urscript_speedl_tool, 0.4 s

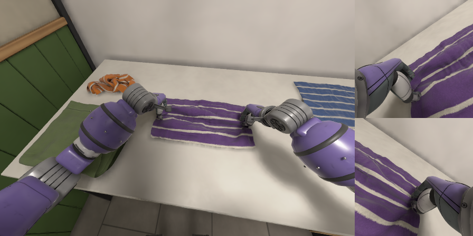R 275 465 330, -5 100 3, 15 -2 99, 0, tips 14 49 120, 22 57 125, 4 58 124, -13 52 122. L -66 463 390, 6 100 3, -15 4 -99, 34, tips 16 -24 124, 21 -73 125, 4 -73 126, -13 -73 122. Base. Head 0 52. Camera 1279, 0 79 62, 100 0 0

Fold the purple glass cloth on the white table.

speedl(in_tool([0.000, 0.000, 0.000, 0.00, 0.00, 0.00]), a=5) # right
rq_move(255) # right
set_thumb([0.000, 0.000, 0.000]) # right
set_index([0.000, 0.000, 0.000]) # right
set_middle([0.000, 0.000, 0.000]) # right
set_ring([0.000, 0.000, 0.000]) # right
speedl(in_tool([0.000, 0.002, 0.000, 0.02, 0.00, 0.00]), a=5) # left
rq_move(255) # left
set_thumb([0.010, -0.105, -0.044]) # left
set_index([-0.002, 0.060, -0.018]) # left
set_middle([0.003, 0.036, -0.011]) # left
set_ring([0.000, 0.012, 0.000]) # left
set_base([0.000, 0.000, 0.000])
set_head([0.00, 0.00])
